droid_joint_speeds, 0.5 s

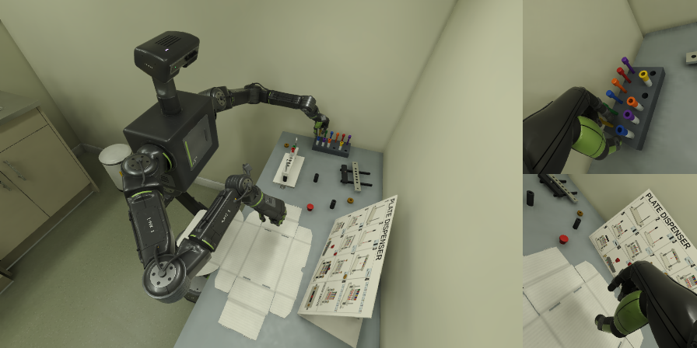R joints 77 48 -79 132 51 -80 64, 413 -104 173, 0 0 -100, 94 33 0, 28, tips 15 17 124, 15 76 125, 6 43 74, -10 40 66, -21 39 59. L joints 26 69 -23 92 39 -76 62, 483 549 106, 0 0 -100, -66 -75 0, 15, tips 15 -26 124, 15 -68 126, 6 -44 74, -10 -40 66, -21 -39 59. Torso joints 426. Base. Camera 525 -574 897, -22 66 -72, 95 32 1

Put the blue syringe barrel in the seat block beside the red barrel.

[0.00, 0.00, 0.00, 0.00, 0.00, 0.00, 0.00, 0.71, 0.000, 0.000, 0.000, 0.000, 0.000, 0.000, 0.000, 0.000, 0.000, 0.000, 0.000, 0.000, 0.000, 0.000, 0.000, -0.09, -0.05, -0.03, -0.05, -0.08, 0.11, 0.05, 0.92, 0.000, -0.010, 0.000, 0.000, 0.011, 0.000, 0.000, 0.000, 0.000, 0.000, 0.000, 0.000, 0.000, 0.000, 0.000, 0.000, 0.000, 0.000, 0.000]
